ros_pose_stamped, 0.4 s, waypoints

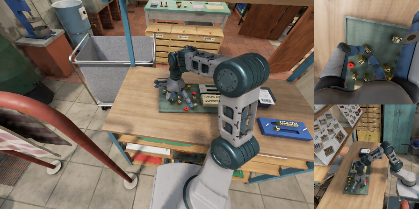R 531 159 65, 2 0 -100, 88 -48 2, 24, tips 0 -22 158, 124 0 138, 0 22 158, -125 0 138. Base. Camera 14 174 651, 60 9 -79, 15 -99 0
pose: {position: {x: 0.5309, y: 0.1586, z: 0.0652}, orientation: {x: 0.859, y: 0.511, z: 0.007, w: 0.006}}
gripper: {position: 0.0243}
thumb: {thumb_x: 0.0000, thumb_y: -0.0215, thumb_z: 0.1577}
index: {index_x: 0.1245, index_y: 0.0000, index_z: 0.1377}
middle: {middle_x: 0.0000, middle_y: 0.0218, middle_z: 0.1578}
ring: {ring_x: -0.1245, ring_y: 0.0000, ring_z: 0.1376}
base: {forward: 0.0000, left: 0.0000, turn_left: 0.000}

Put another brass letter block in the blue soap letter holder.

pose: {position: {x: 0.5330, y: 0.1596, z: 0.0447}, orientation: {x: 0.859, y: 0.512, z: 0.007, w: 0.006}}
gripper: {position: 0.0245}
thumb: {thumb_x: 0.0000, thumb_y: -0.0210, thumb_z: 0.1569}
index: {index_x: 0.1244, index_y: 0.0000, index_z: 0.1378}
middle: {middle_x: 0.0000, middle_y: 0.0220, middle_z: 0.1575}
ring: {ring_x: -0.1241, ring_y: 0.0000, ring_z: 0.1384}
